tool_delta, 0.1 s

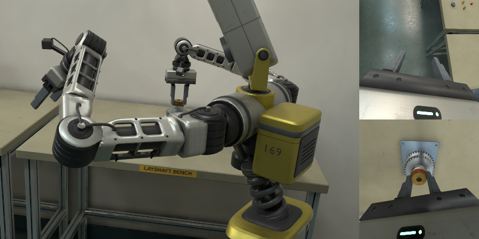R 32 459 1566, 0 100 0, -99 0 -16, 36. L -327 340 1079, -60 76 23, 36 0 93, 70. Base. Camera 635, 2 32 95, 100 -8 0

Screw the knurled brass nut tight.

R500500501500500555490 L500500500 B500500500
